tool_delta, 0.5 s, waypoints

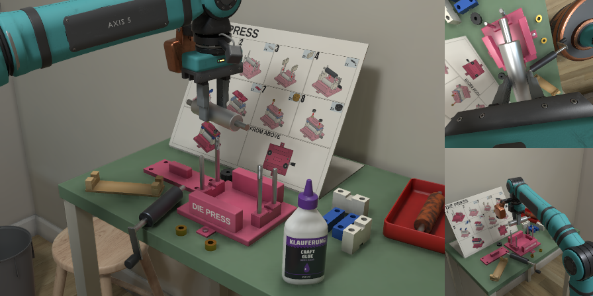R -20 367 992, -1 100 0, -77 0 -64, 33. Camera 578, 0 41 91, 100 1 0

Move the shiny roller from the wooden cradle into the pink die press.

R543482594500501482490
